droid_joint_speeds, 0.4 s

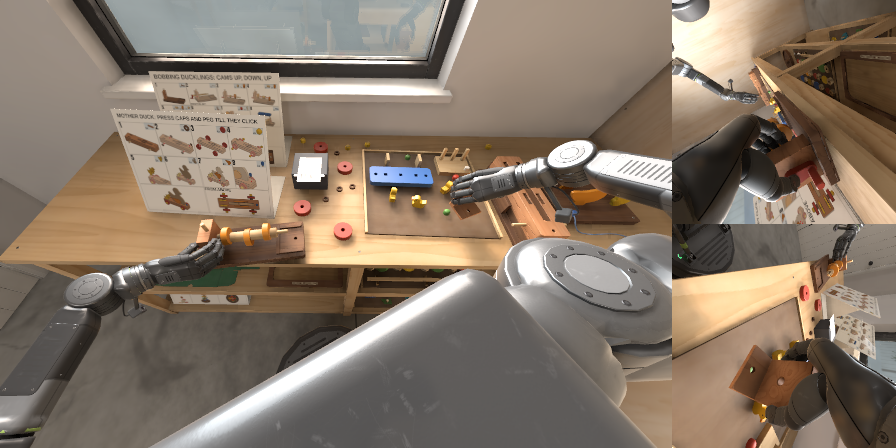R joints 74 116 -100 102 137 -41 -131, 264 -573 114, 49 -30 -82, 27 94 -18, 60, tips 15 11 124, 22 91 125, 3 81 125, -12 80 121, -27 82 109. L joints 23 46 -38 91 122 -52 -167, 467 136 63, 74 -60 -30, 65 75 9, 39, tips 15 -19 125, 22 -73 125, 4 -73 125, -13 -74 122, -28 -76 109. Torso joints 323. Base. Head -27 55. Camera 63 -34 602, 49 -26 -83, -46 -89 1

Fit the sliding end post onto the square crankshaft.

[-0.08, -0.17, 0.26, 0.39, -0.26, -0.16, 0.11, 0.53, 0.000, 0.000, 0.000, 0.000, 0.000, 0.000, 0.000, 0.000, 0.000, 0.000, 0.000, 0.000, 0.000, 0.000, 0.000, 0.00, 0.00, 0.00, 0.00, 0.00, 0.00, 0.00, 0.75, 0.000, 0.000, 0.000, -0.001, 0.002, 0.002, 0.000, 0.000, 0.000, 0.000, 0.000, 0.000, 0.000, 0.000, 0.000, 0.000, 0.000, 0.000, 0.000, 0.00, 0.00]
